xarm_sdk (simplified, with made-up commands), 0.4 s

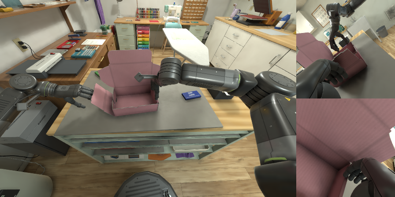R 527 -118 93, 0 0 -100, 100 0 0, 60, tips 15 8 124, 21 83 126, 3 83 125, -13 83 122, -28 85 110. L 515 226 70, 1 -43 -90, -2 90 -43, 59, tips 15 -10 124, 21 -84 125, 4 -83 125, -12 -84 122, -28 -87 109. Base. Head -9 39. Camera 155 -12 467, 66 -12 -74, -16 -99 3
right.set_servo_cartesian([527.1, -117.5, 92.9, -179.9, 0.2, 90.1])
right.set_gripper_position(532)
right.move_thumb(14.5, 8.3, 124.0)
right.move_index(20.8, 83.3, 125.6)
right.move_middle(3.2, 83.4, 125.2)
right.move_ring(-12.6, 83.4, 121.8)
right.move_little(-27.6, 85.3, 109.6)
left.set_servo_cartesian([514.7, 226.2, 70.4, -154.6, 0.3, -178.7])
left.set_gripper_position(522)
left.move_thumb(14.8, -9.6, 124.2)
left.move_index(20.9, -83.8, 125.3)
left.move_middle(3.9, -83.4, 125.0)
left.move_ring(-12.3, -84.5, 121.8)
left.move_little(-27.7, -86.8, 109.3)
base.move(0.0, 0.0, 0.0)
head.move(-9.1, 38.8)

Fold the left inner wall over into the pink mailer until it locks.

right.set_servo_cartesian([527.4, -117.9, 88.3, -180.1, 0.2, 90.2])
right.set_gripper_position(368)
right.move_thumb(16.7, 18.2, 124.0)
right.move_index(20.7, 83.0, 125.8)
right.move_middle(4.3, 81.4, 125.2)
right.move_ring(-11.8, 83.6, 121.7)
right.move_little(-27.5, 85.7, 109.5)
left.set_servo_cartesian([516.3, 159.7, 99.5, -146.5, 0.1, -178.7])
left.set_gripper_position(523)
left.move_thumb(14.9, -10.0, 124.2)
left.move_index(20.8, -84.0, 125.3)
left.move_middle(3.9, -83.7, 125.0)
left.move_ring(-12.2, -84.3, 121.8)
left.move_little(-27.8, -86.8, 109.3)
base.move(0.1, 0.1, 0.0)
